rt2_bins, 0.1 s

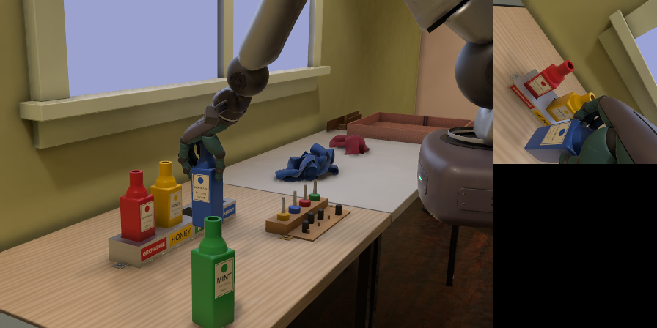R 562 -160 172, -6 -26 -96, 99 -16 -1, 43, tips 15 18 124, 21 76 125, 4 76 125, -12 75 121, -27 73 110. Base. Camera 190 869 458, 26 -94 -24, -96 -27 1

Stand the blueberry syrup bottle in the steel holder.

0 129 121 128 128 128 142 181 128 128 128 128 128 128 128 128 128 128 128 128 128 128 128 128 128 128
